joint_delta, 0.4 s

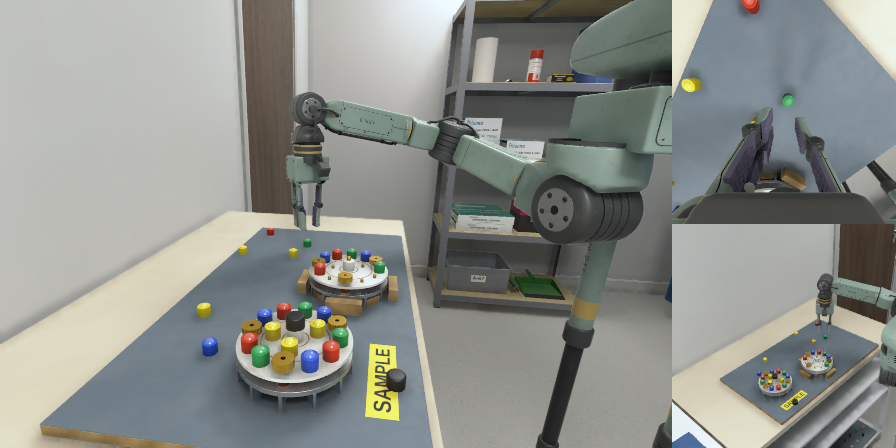R joints 69 102 -79 94 -77 100 -101, 713 -182 88, 0 1 -100, -79 -62 0, 28. Torso joints 618. Base. Camera 542 596 315, 13 -95 -28, -99 -14 2

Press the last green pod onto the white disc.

R507479477492470481470500 B500500500
